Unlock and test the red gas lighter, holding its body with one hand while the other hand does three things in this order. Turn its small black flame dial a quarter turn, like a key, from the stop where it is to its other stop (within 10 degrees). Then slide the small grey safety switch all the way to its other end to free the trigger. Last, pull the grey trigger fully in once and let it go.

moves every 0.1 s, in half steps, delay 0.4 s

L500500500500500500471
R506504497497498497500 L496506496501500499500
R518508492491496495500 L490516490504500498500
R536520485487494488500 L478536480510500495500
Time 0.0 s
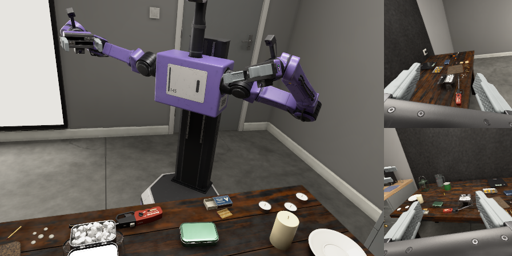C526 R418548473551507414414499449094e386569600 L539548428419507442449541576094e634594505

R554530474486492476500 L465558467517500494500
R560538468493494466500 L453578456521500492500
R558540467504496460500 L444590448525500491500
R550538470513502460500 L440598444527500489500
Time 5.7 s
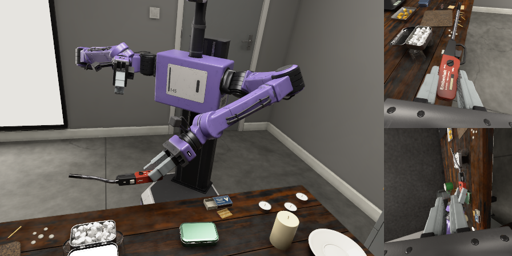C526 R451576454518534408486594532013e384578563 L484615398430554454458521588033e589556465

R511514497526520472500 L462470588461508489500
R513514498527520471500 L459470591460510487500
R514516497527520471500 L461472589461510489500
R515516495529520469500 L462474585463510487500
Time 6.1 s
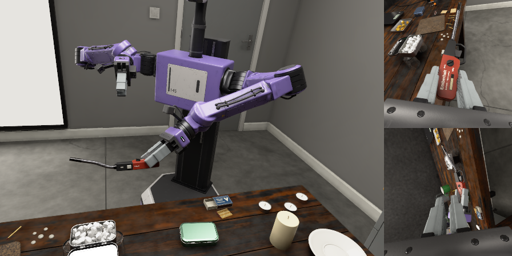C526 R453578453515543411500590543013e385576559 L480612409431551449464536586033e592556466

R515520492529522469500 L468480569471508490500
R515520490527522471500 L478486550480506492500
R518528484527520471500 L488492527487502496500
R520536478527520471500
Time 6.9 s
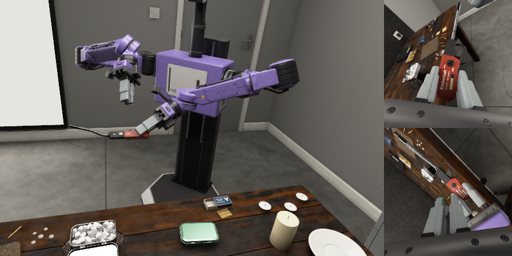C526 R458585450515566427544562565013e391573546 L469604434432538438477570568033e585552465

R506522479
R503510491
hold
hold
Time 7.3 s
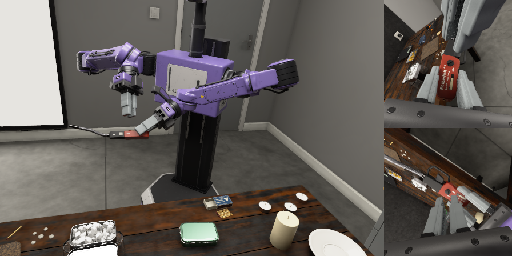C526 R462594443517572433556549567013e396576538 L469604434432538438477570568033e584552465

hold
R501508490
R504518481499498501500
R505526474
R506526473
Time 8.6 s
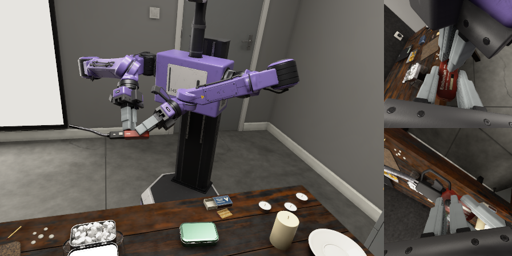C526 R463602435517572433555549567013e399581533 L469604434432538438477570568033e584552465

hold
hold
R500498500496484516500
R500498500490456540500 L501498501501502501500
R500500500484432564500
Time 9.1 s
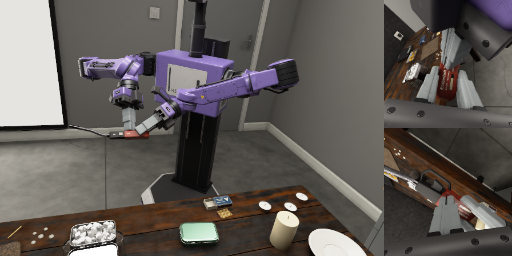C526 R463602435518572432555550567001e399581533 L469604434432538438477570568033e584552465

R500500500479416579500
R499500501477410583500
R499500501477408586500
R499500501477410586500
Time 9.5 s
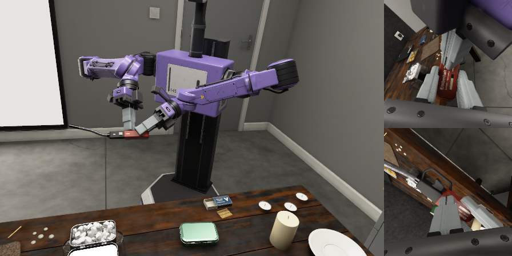C526 R463602434517572432549553569001e399580533 L469604434432538437477570568033e584552465

R500500500479412584500
R500500500483426569500
R499500501487450546500
R499500501494474524500
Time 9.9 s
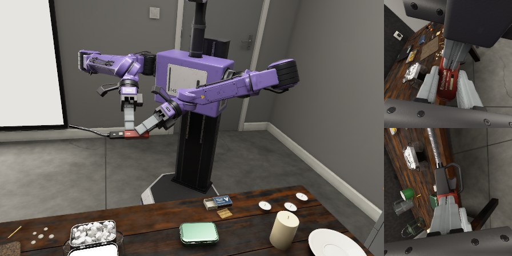C526 R463602434518572432471569566001e399573534 L469604434432538438477569568033e584552465

R499500501498488511500
R500502500500496506512
hold
hold
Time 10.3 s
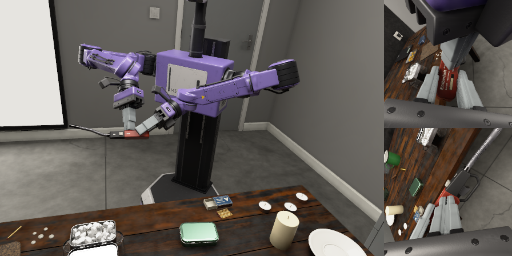C526 R464602434518571432420551532001e399568535 L469604434431538438477569568033e585552465

hold
R499496504500496503500
R496488510497492506500
R493482510496486513510
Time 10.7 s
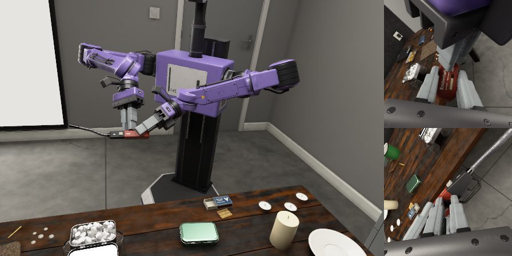C526 R463602434518572433416547528013e399568535 L469604434431538438477569568033e585552465

R492480503495480520500
R488482492494474524500
R488486483494470527500
R487488479492470529500
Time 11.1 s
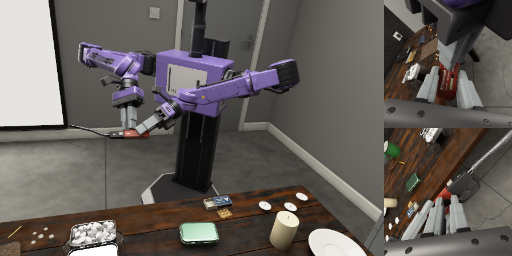C526 R463601435518572433414545524013e399567536 L469604434431538439477569568033e585552465

R488488478492470529500
R488488478492470529500
R488490478492470529500
R488492481492474526500
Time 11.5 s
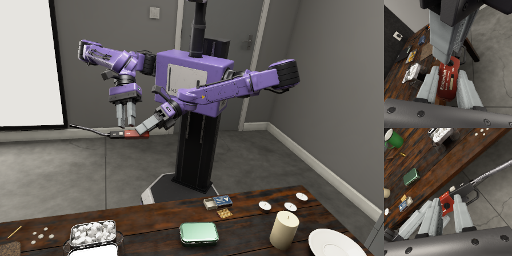C526 R461598434518572433405531508023e399565537 L469604434431538438477569568033e585552465

R490492485494480519500
R493494490496488513500
hold
R500498500499498501500
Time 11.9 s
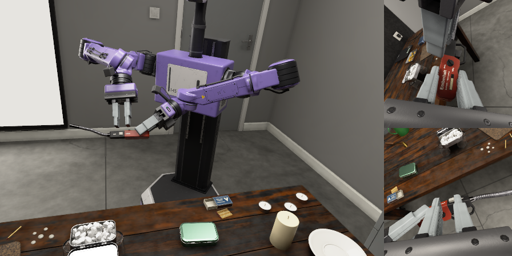C526 R459596430518572433402513488023e401563535 L469604434431538438477569568033e585552465

hold
hold
R500500500
R501504496
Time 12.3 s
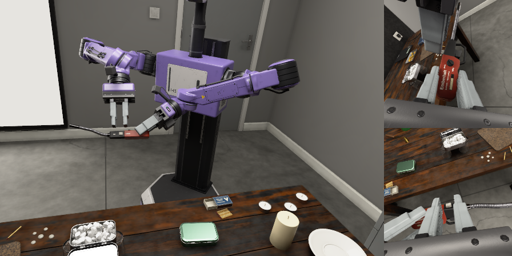C526 R458596428517572432402505481023e401562535 L469604434431538438477569568033e585552465

R504510490
R505518486
R504522484
R501522487
R493514490
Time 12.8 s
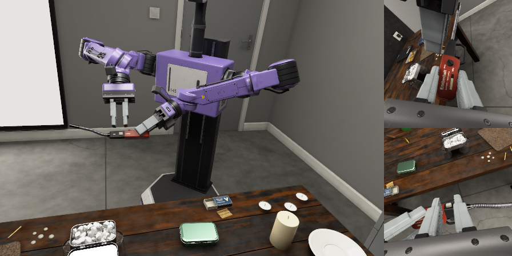C526 R458596428518571432402506481023e401562535 L469604434431538438477569568033e585552465

R486506495
R481502496
R480502498
R479502496
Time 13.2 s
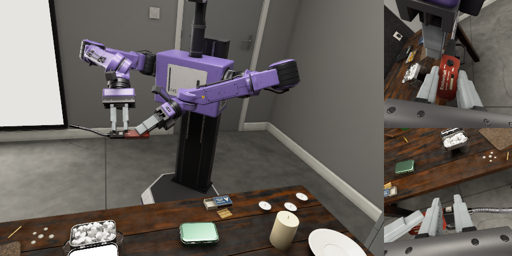C526 R458599425518571432402506481023e403564533 L469604434431538438477569568033e585552465

R481502496
R479502496
R479502496
R481500496501502501500
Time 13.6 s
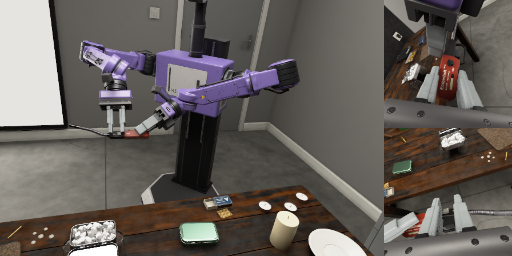C526 R456600424518571432402506480023e402565533 L469604434431538439478569569033e585552465

hold
hold
hold
R497498497
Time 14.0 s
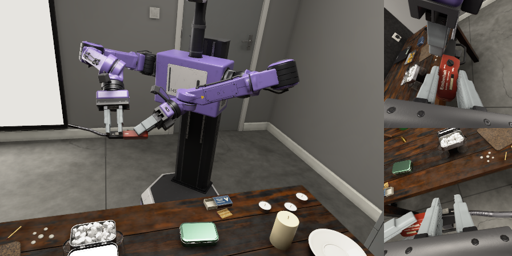C526 R454600424519571433402507479024e401566534 L468604434430539439479569569033e584552465

R507492501
R508474512496502504500 L509500503507496501500
R501460523492500503511 L507500501516498504500
R491466522487498502500 L503502500524498506500
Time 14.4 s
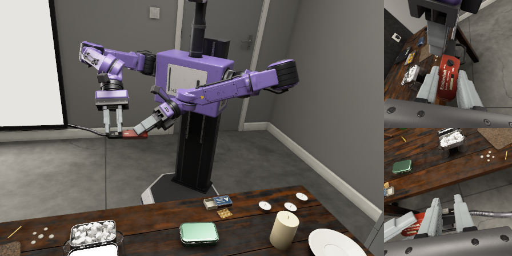C526 R454600424520572433402508479024e401566534 L468604434430538440479569569033e584552465

R484488515486498500500 L500500500533500509500
R479508508485498502500 L499502499537500510500
R478516506485496502500 L500500497540500510500
R476514508483496501500 L501500499540500510500
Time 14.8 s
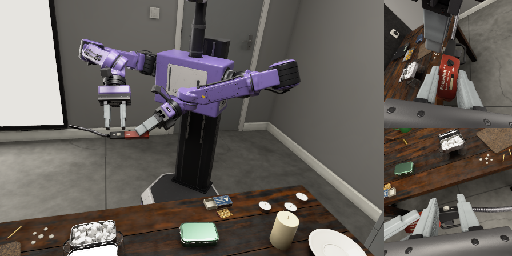C526 R455596426518570431402506480034e401564535 L469604434431541441476565572033e585552465

R476512511484496499500 L501500499539500511500
R476508514484496499500 L500500500539500511500
R478504512484496499500 L500502497537500510500
R482502511487496499500 L501500499529500508500
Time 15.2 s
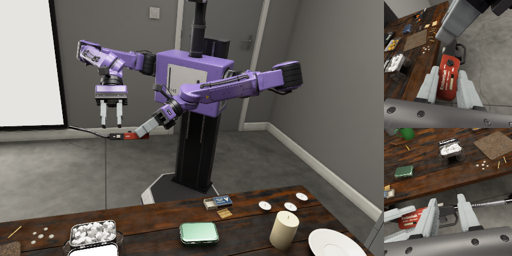C526 R452596428519564425402503478034e396566540 L469605434429549450473548584033e588553466

R488500508492498500500 L501500499520500505500
L500498500510500504500
R500500503
hold
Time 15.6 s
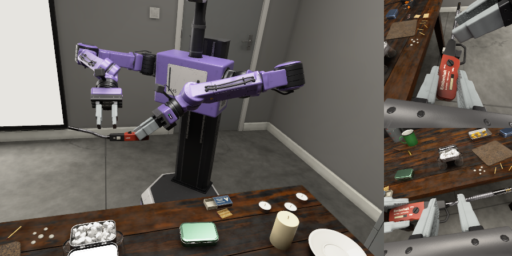C526 R447598430521555419403501475034e392570546 L469605433425555464471521593033e590553467

hold
hold
R500510497
R501522496
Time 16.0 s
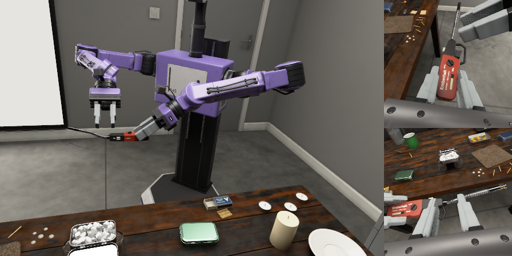C526 R446598431522553418403500474034e390571548 L469605433424556468470514594033e591553467

R503530494
R501526496
R504518498
R509510503
R517504505
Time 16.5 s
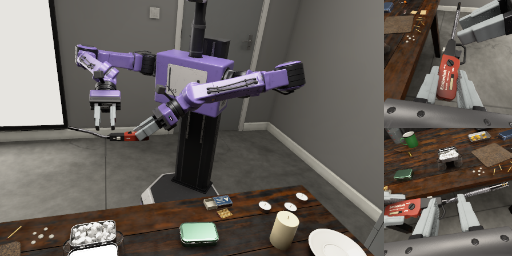C526 R446601431522553418403500475034e390572548 L469605433424556468470514594033e591553467

R524500506
R529500508
R536498509
R541498511
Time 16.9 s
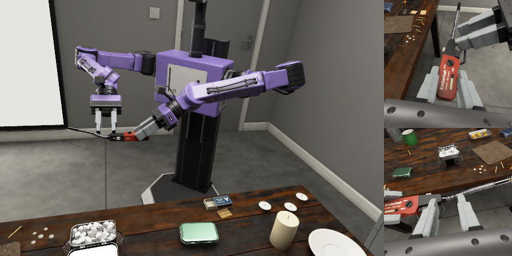C526 R447604430522553418403500475034e391573547 L469605433424556468470514594033e591553467

R547498511
R543498510
R546498510
R546496510
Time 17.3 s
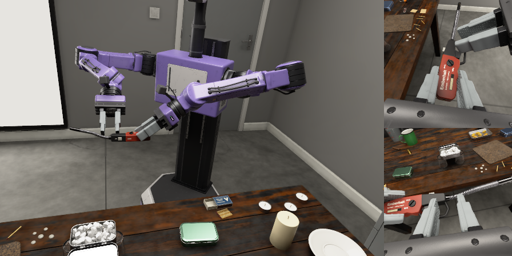C526 R449604431520553418403499476033e391573546 L470605434424556468470514594033e591553467

R546496510
R543496510
R543496510
R541496508
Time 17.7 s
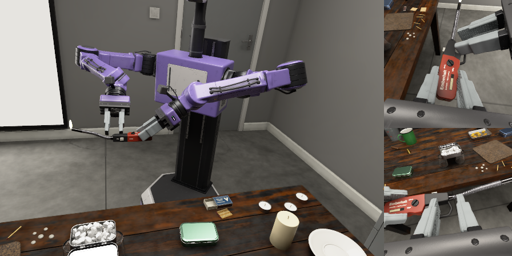C526 R452604432517553417402497478032e392572545 L471605434425557468471514595033e592552468

hold
hold
R534496507
R526496505
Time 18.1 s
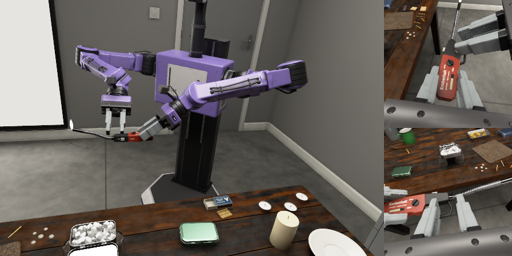C526 R453604432516554417402497479031e392572544 L472605434425558468471514595033e593552468

R511496500
R497496497
R484496493
R474496492
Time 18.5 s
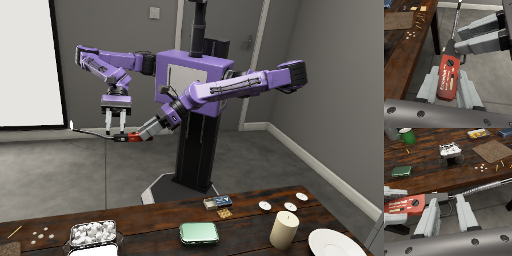C526 R453604432516554417402496479031e392572544 L472605434425558468471514595033e593552468

R474496492
R480496495
R489490498
R492482503
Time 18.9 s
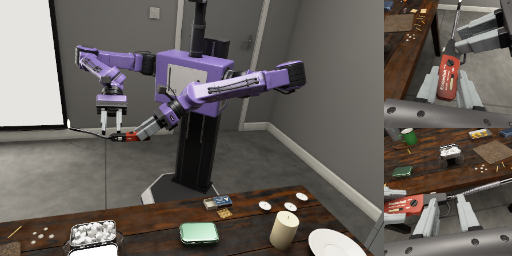C526 R449604431519553418403498476034e391572546 L470605434424556468470514594033e591553467

R492466512
R487454523 L503500500
R476444543 L507502490501498501500
R467442556500500500540 L512506473
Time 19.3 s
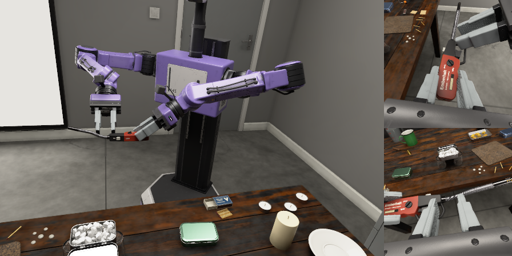C526 R446603430521553418403500475034e391573547 L469605433424556468470514594033e591553467

R465446561500500500540 L524514445504494501500
R469452553500500500524 L534522420507492501500
R477466539 L545528397509488503500
R485478525 L550530385510488504500
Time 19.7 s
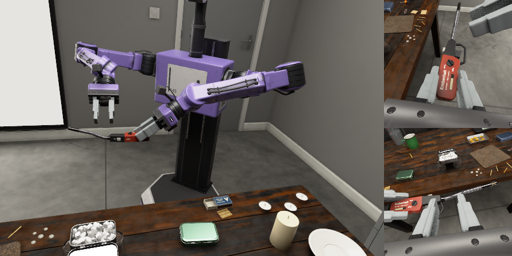C526 R443594435521553418403500475040e389570551 L470605432424556467470514594033e591553467

R492490512 L551532381510486504500
L551532381510488504500
L546536387507488504500
L542544397507488504500
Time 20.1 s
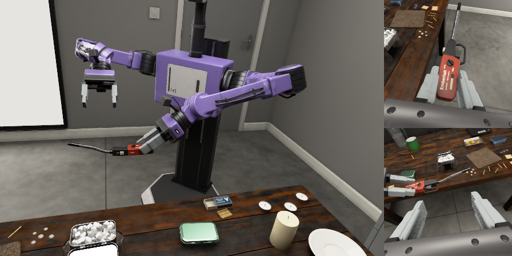C526 R437586445521553418403500475080e386568562 L476610418425556466465509593033e592556466

L530556421
L518566446503494503500
L505576469501496501500
L497580483
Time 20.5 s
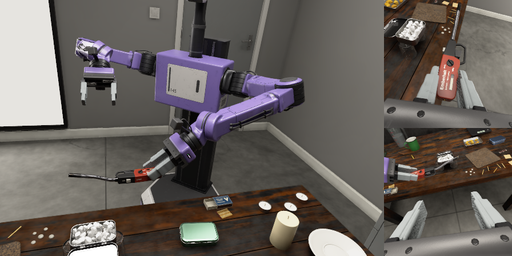C526 R437585445521553418403500475080e385567564 L485616396426557464458502591033e593566463

L493572493
L493558499
L497542500
L499528501
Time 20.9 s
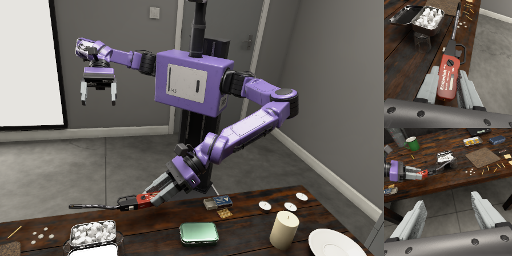C526 R437585445521553418403500475080e385567564 L488629386427557463454499589033e590576461

L500514500
hold
hold
L499500501500500500519
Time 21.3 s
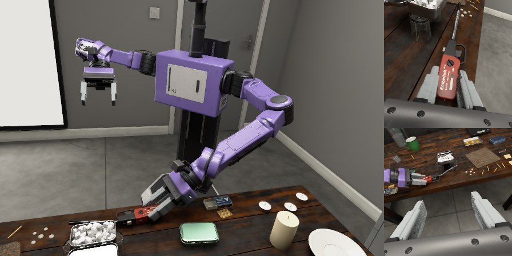C526 R437585445521553418403500475080e385567564 L487639386427557463454500589033e587582459

hold
hold
hold
L501498501
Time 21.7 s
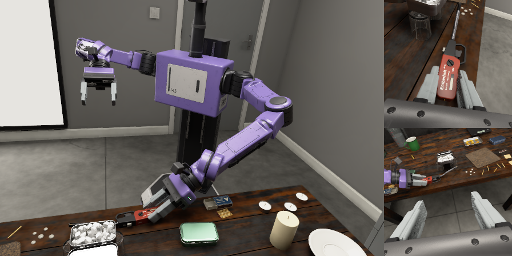C526 R437585446521553418403500475080e385567564 L487640386427557462454500589039e587583459

L504488501
L509474503500500500528
L516446507
L523424513
L529408516
L529410516
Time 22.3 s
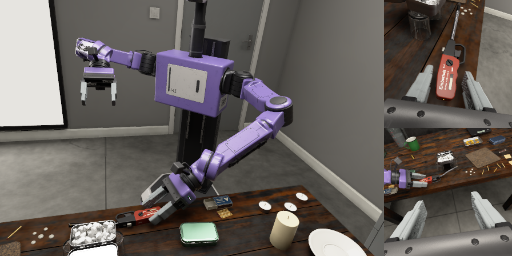C526 R437586445521553418403500475080e385567564 L487640386427557462454500589052e587583459

L523428511
L514452508
L507476504
hold
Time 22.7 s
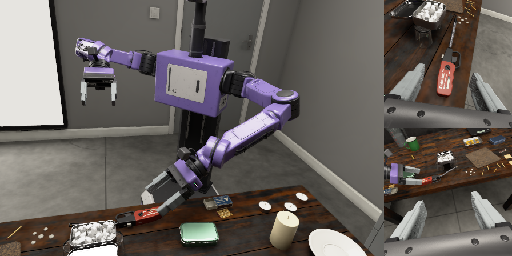C526 R437585445521553418403500475080e385567564 L491628388427557462454500589080e593576462

hold
hold
hold
hold
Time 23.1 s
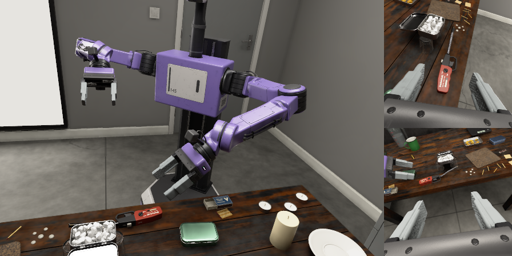C526 R437585445521553418403500475080e385567564 L494617389427557462454500589080e597572464

hold
hold
hold
hold
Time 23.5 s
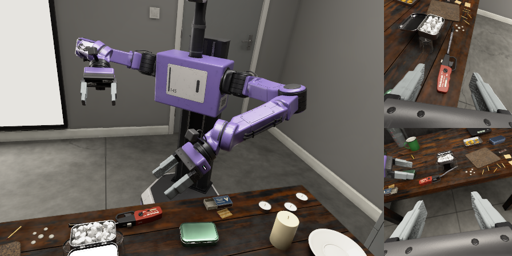C526 R437585445521553418403500475080e385567564 L494617390427557463454500589080e597572464

hold
hold
hold
hold
